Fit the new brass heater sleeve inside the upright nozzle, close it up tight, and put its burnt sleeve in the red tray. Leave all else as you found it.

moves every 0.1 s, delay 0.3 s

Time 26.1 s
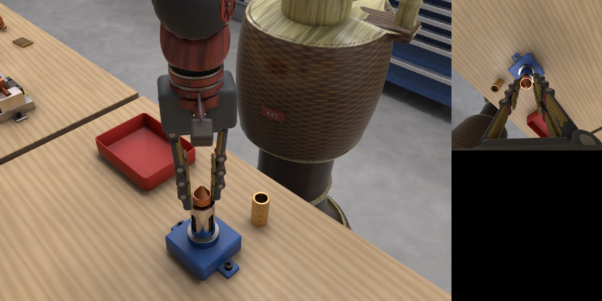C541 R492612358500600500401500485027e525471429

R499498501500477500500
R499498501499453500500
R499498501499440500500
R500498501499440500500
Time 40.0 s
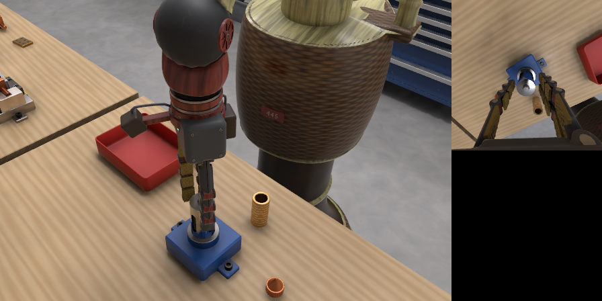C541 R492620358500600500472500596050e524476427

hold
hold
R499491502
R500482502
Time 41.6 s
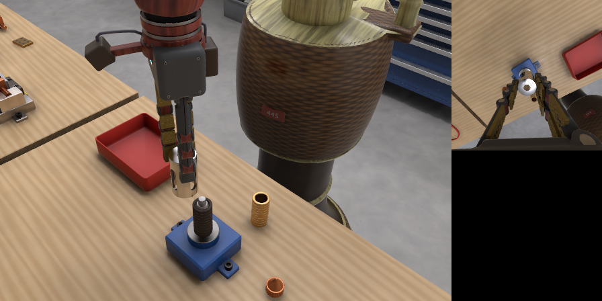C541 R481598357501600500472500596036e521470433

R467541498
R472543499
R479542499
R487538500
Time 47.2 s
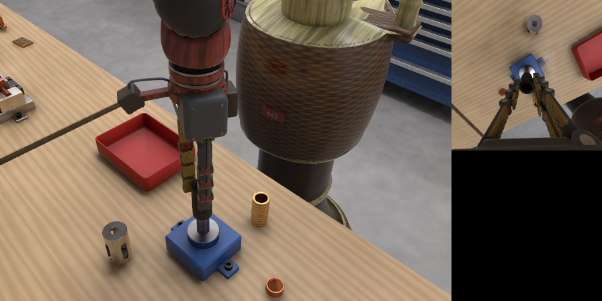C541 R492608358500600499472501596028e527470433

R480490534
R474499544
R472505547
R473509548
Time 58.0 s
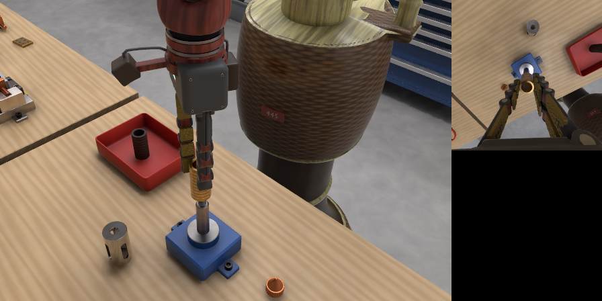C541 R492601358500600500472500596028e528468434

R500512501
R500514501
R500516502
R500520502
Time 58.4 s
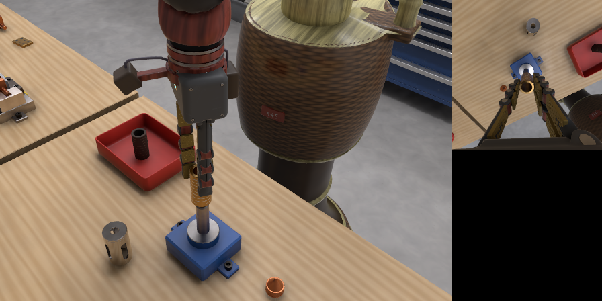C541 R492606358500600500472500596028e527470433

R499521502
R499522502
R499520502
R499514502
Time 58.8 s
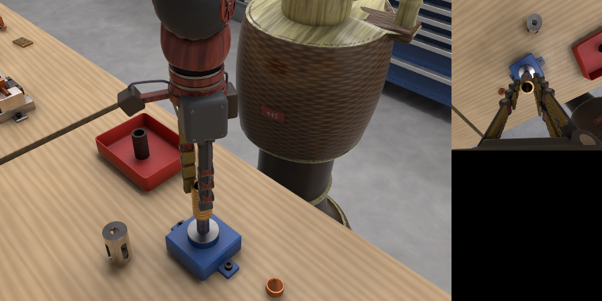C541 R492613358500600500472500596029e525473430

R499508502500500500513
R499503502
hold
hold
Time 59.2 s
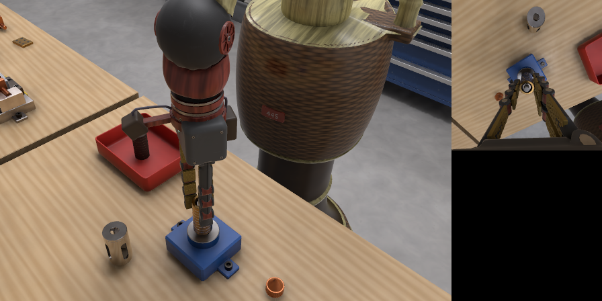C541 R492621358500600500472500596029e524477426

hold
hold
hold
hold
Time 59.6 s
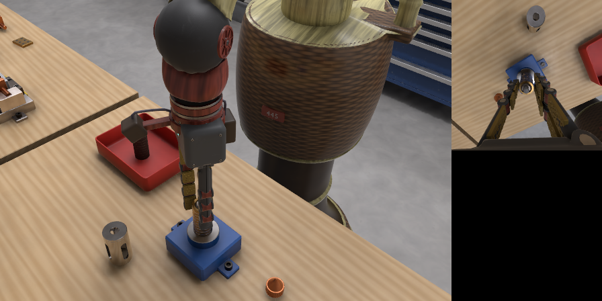C541 R491622358500600500472500596040e523478426

hold
hold
R500489502500500500514
R500479502
R499468501
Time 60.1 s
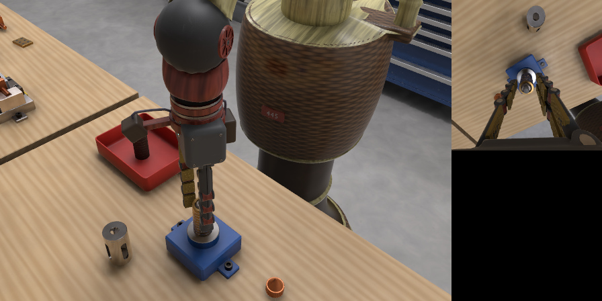C541 R491622358500600500472500596042e523478426

R495467501
R481476499
R465490498500500500500
R452504496
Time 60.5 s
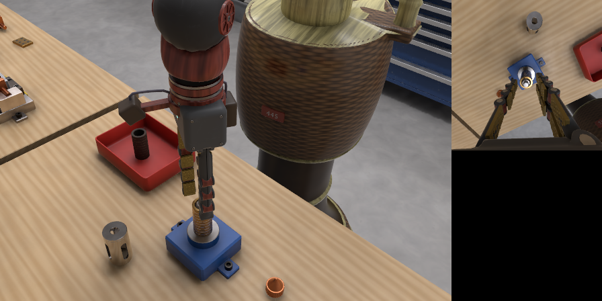C541 R491613358500600500472500596042e525474429

R446513496
R446521496
R450523497
R464522498
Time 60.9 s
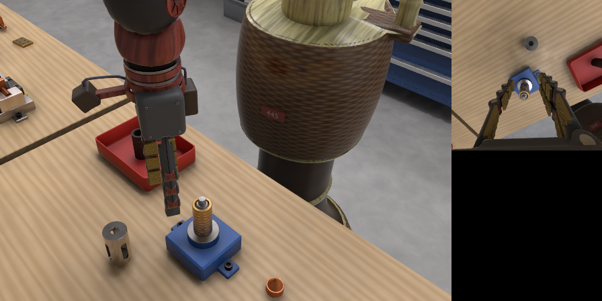C541 R474612356501600500472500596056e516477428

R479518500
R492510501
hold
hold
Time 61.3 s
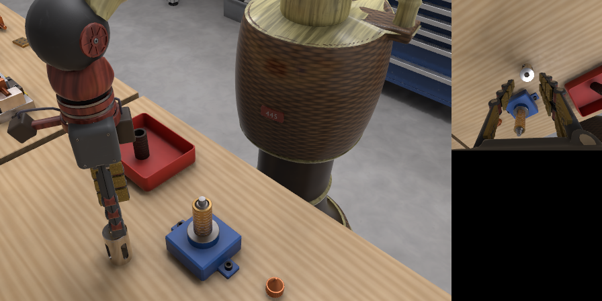C541 R458621355501600500472500596056e506486423

hold
hold
hold
hold
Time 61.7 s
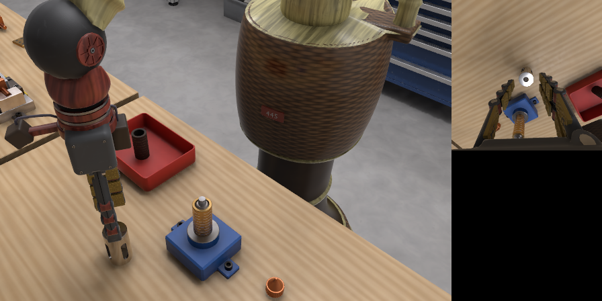C541 R458622355500600500472500596056e506487423

R500499501
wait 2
R500498501
hold
R500498501
R500501501
R500507501
R500514501
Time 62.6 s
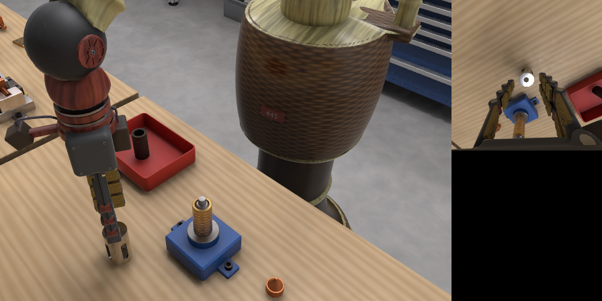C541 R458622355500600500472500596056e506487423

R500519501
R500520501
R500518502
R500510501499500500475
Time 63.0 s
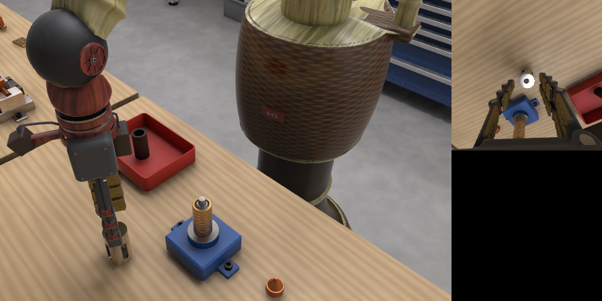C541 R458625355500600500472500596056e505489422

R500503501
hold
hold
hold
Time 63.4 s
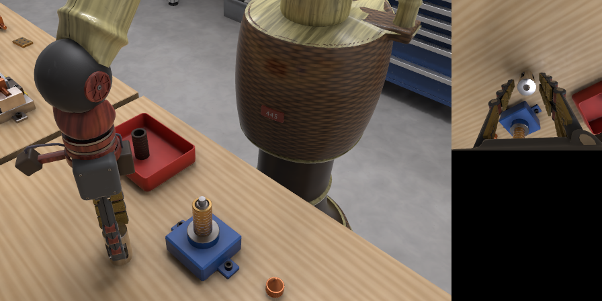C541 R458633355500600500472500596056e504493420

hold
hold
hold
hold
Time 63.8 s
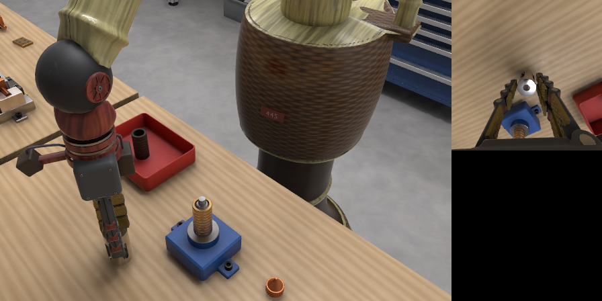C541 R458633355500600499472501596039e504493420

R500491502
R501481502
R506466502
R514455503
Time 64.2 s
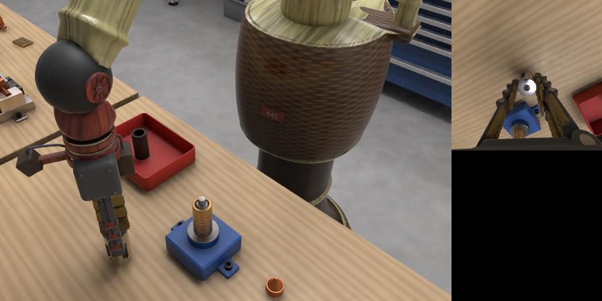C541 R458633355500600500472501596036e504493420

R522451503
R529452504501500500500
R534457504
R537460505
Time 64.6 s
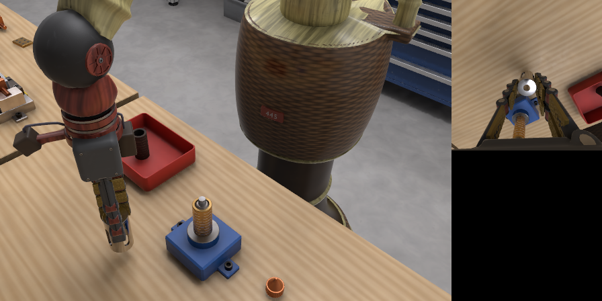C541 R460622355500600499472501596036e507486424

R541464505
R543468506
R540480506
R534492505
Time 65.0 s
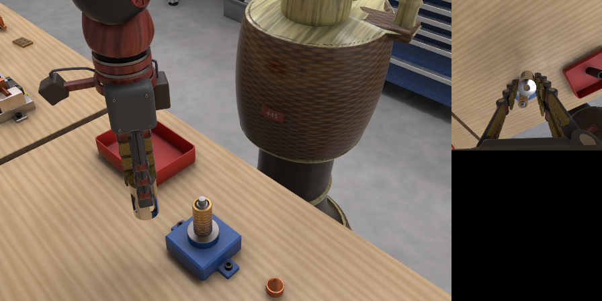C541 R473605356499600500472500596036e518474431

R522505503
R511510502
R503508502
hold
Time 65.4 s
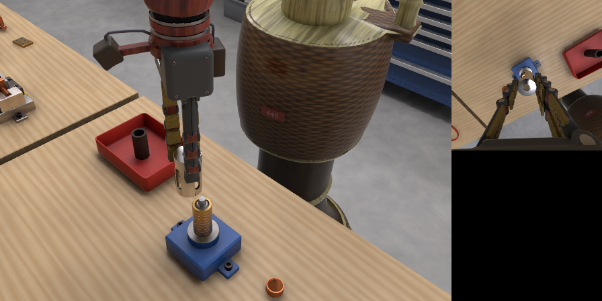C541 R490597358499600500472500596036e528467436

hold
hold
hold
R500503501
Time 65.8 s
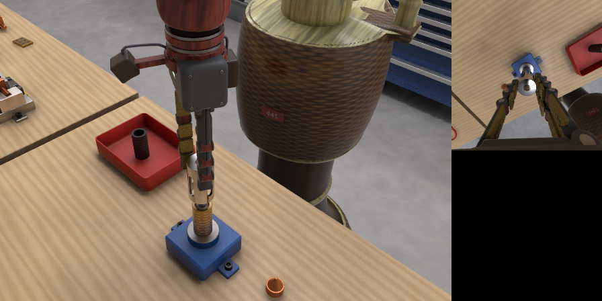C541 R491600358500600500472500596036e528468435

R500508501
R500512501
R500512501
R500514502
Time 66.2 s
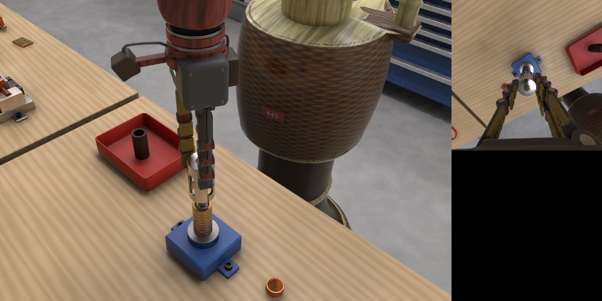C541 R492601358500600500472500596036e527468434

R500516502
R499520502
R499522501
R499522501
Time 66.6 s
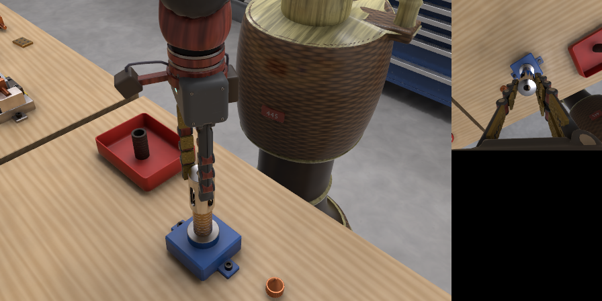C541 R492606358500600500472500596036e527470432

R500519502
R500513502
R500507502499500500514
R500503501
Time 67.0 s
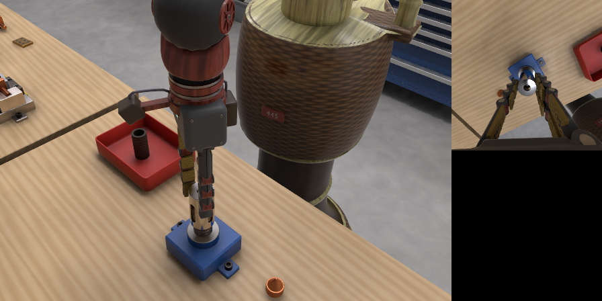C541 R492616358500600500472500596036e525475428

R500500502500500500500
hold
hold
hold
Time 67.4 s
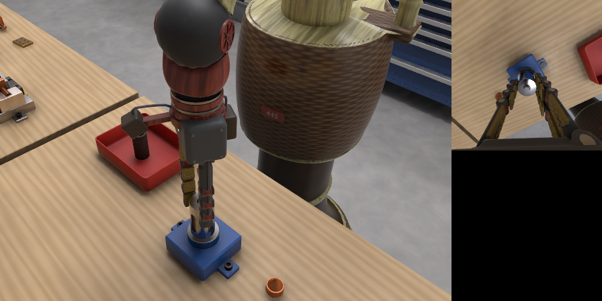C541 R492620358500600499472501596038e524477427

hold
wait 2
R500490501500500500496
R500480501
R502466500
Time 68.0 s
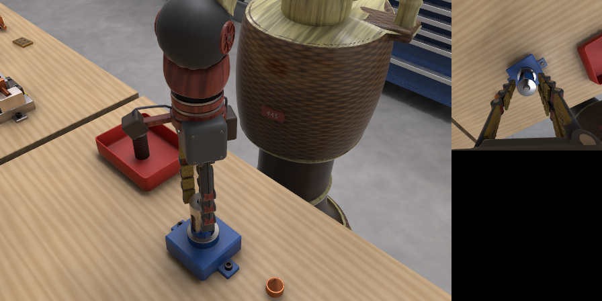C541 R492620358500600500472500596050e524477427

R505461499
R513467492
R523482486
R533501478
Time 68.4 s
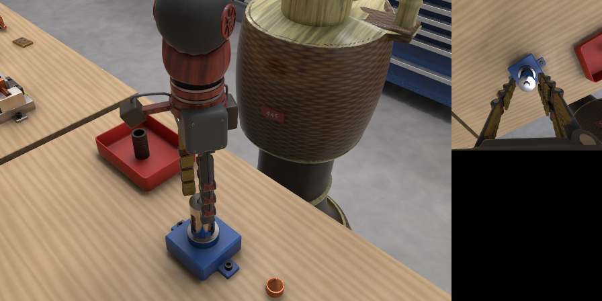C541 R492614358500600500472500596049e525474429

R539516474
R540528474
R536533476
R530539481
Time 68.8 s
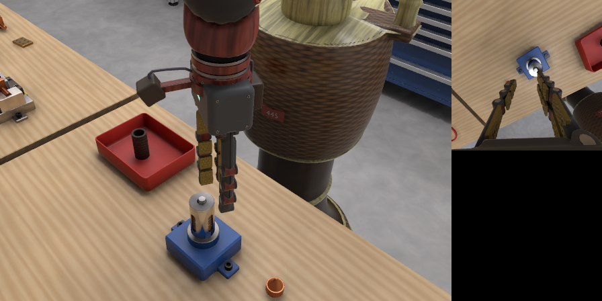C541 R500606352500600500472500596046e530471429

R524541485
R516535491
R508525496
R502511500
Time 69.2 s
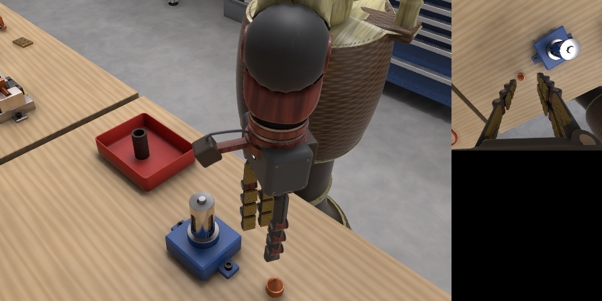C541 R516622341500600501472499596046e536483415

R500503502
hold
hold
hold
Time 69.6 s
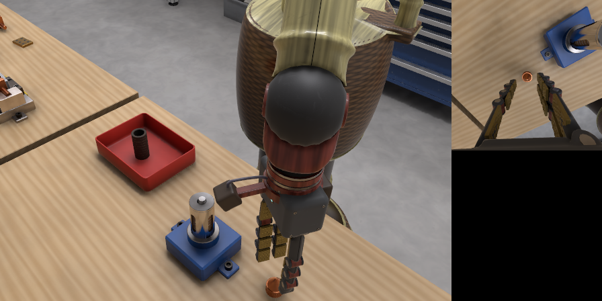C541 R519631339500600500472500596046e536487412

R499504502
R499510502
R500518503
R500520501
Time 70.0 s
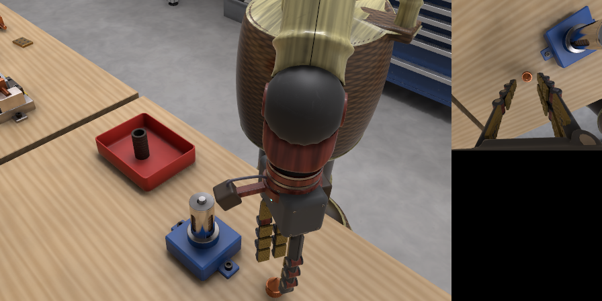C541 R519631339500600500472500596046e536487412

R500519502
R500514501499500500470
R500507502
R500502502500500500500
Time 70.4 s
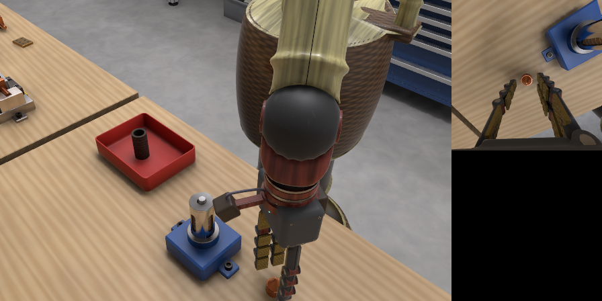C541 R519638339500600500472500596046e535491409

hold
hold
hold
hold
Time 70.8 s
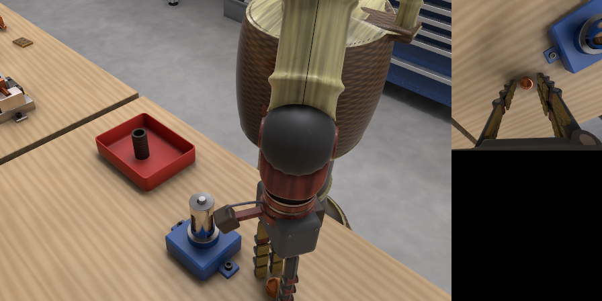C541 R519642339500600500472500596046e535493408

hold
hold
hold
hold
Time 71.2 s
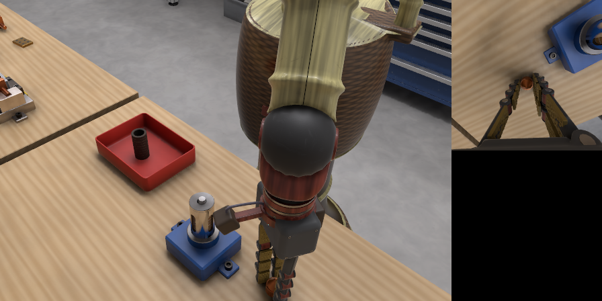C541 R519642339500600500472500596027e535493408

hold
R500497502
hold
hold
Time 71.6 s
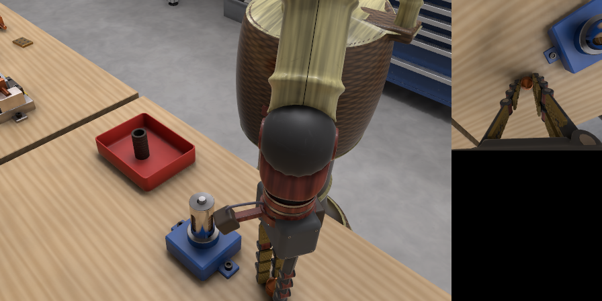C541 R519642339500600500472500596026e535493408

hold
R499490501
R499479502500498500500
R495464504500494500500
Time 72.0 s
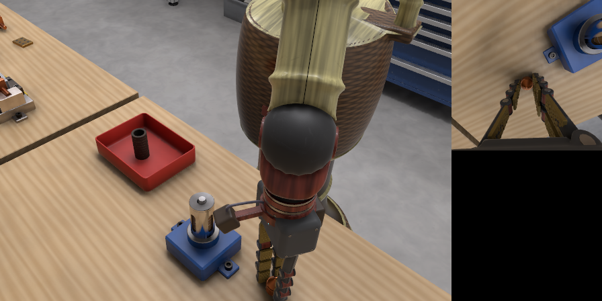C541 R519642339500600500472500596026e535493408

R490454509500489500500
R483449513500487500500
R477451517500486500500
R472455520500486500500
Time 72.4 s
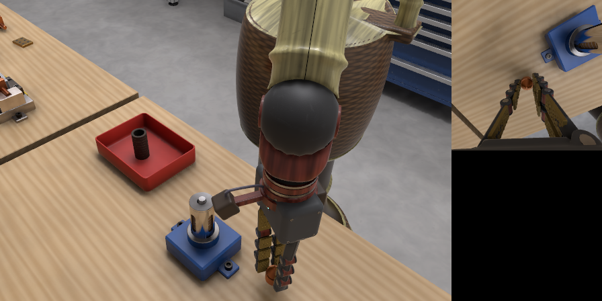C541 R518633340500600500467500594026e535489411

R468458522501486500500
R465463524501486500500
R463470525501486500500
R465483523500487501500
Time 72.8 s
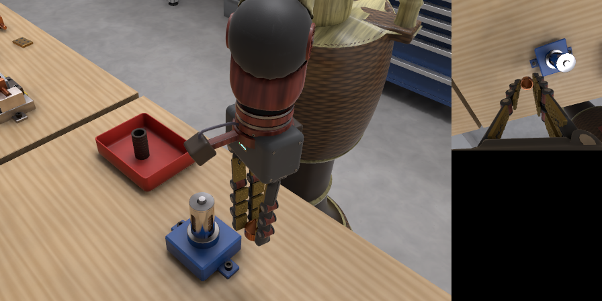C541 R509614347500600499449501586026e533477422

R471495520500487501500
R482508514501486501500
R491512506500487500500
R498510502500492500500
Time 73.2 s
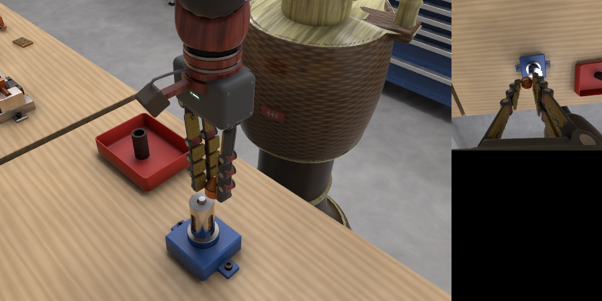C541 R495605356500600499434501575026e529470432

R500503502
hold
hold
hold
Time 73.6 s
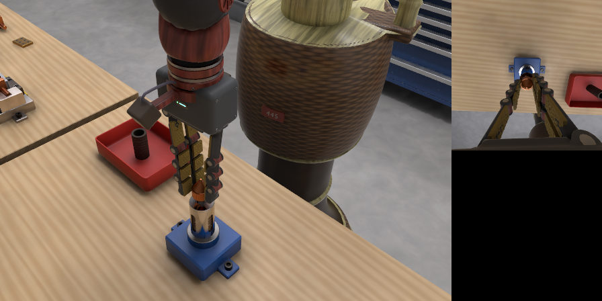C541 R492609358500600500424500564026e526471431

R499501501
R499503501
R500505501
R500504501500503500500
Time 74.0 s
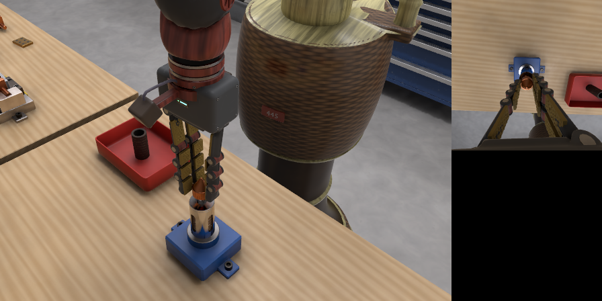C541 R492609358500600500424500565026e526471432

R500502502500522500500
R500500502500543500500
R499498502500556500500
R499498502500559500500
